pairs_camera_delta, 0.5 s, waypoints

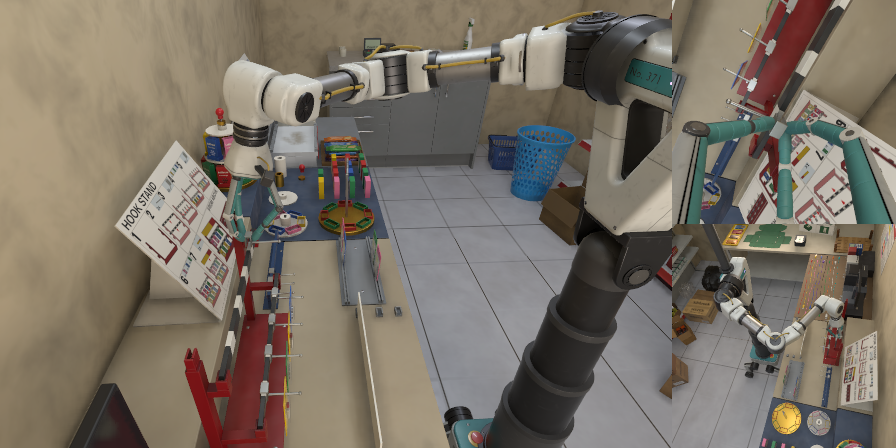R -184 22 788, -17 83 54, -98 -12 -13, 6, tips 0 -18 198, 5 3 199, -3 3 199. Base. Camera 760, 0 -83 -55

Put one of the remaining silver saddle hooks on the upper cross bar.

position x=+1 y=+7 z=+4 grip=+11 thumb thumb_x=+0 thumb_y=+19 thumb_z=-7 index index_x=-23 index_y=-14 index_z=-12 middle middle_x=+24 middle_y=-15 middle_z=-13 | base forward=+0 left=+0 turn_left=+0.0
